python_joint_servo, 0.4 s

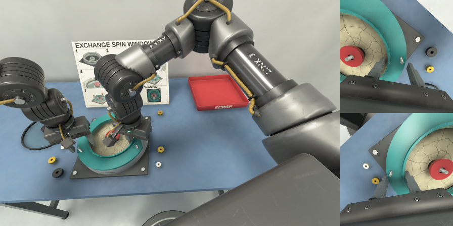R joints 107 3 -106 113 -69 10 58, 419 -27 60, 0 0 -100, 64 77 0, 44. L joints 109 22 -114 111 -68 11 -2, 485 161 59, 0 0 -100, -1 100 0, 60. Torso joints 652. Base. Camera 123 -30 526, 62 -26 -74, -39 -92 0
right.servo_j([1.866, 0.053, -1.856, 1.966, -1.211, 0.176, 1.019])
right.gripper.move(0.044)
left.servo_j([1.898, 0.383, -1.984, 1.939, -1.193, 0.184, -0.035])
left.gripper.move(0.060)
torso.move(0.652)
base.move(0.000, 0.000, 0.000)

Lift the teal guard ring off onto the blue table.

right.gripper.move(0.034)
left.servo_j([1.898, 0.383, -1.983, 1.938, -1.194, 0.186, -0.036])
left.gripper.move(0.034)
